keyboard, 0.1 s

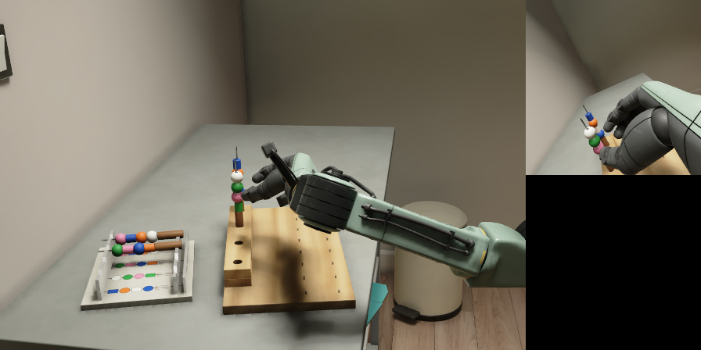R -32 431 1087, -70 44 56, 56 -14 82, 23, tips 19 35 149, 31 76 151, 8 77 150, -14 48 80. Camera 567, -2 35 94, 100 5 0

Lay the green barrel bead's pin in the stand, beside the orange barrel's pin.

> a2 f14 w3 e1 j4 x1
